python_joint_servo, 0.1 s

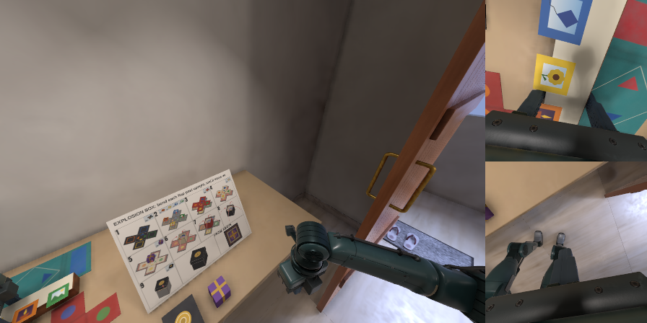R joints 41 46 -65 127 56 -98 52, 320 -166 912, 0 -1 -100, 33 -95 1, 0. L joints 73 77 -118 62 -68 50 103, 340 631 825, 1 -1 -100, 81 59 0, 65. Torso joints 480. Base. Camera 119 -7 1433, 86 -6 -50, -7 -100 0
right.servo_j([0.722, 0.810, -1.140, 2.214, 0.985, -1.713, 0.904])
right.gripper.move(0.000)
left.servo_j([1.275, 1.347, -2.059, 1.075, -1.186, 0.865, 1.804])
left.gripper.move(0.065)
torso.move(0.480)
base.move(0.000, 0.000, 0.000)

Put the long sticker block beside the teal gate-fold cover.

right.servo_j([0.722, 0.811, -1.140, 2.215, 0.986, -1.713, 0.904])
left.servo_j([1.275, 1.347, -2.059, 1.078, -1.185, 0.866, 1.804])
left.gripper.move(0.075)
